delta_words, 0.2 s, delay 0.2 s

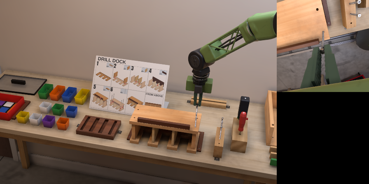R 272 970 1449, 0 100 0, 97 0 -25, 9. Base. Camera 1224, 0 53 85, 100 -1 0

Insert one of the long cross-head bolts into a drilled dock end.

R down 10 tipaway 0 close 9
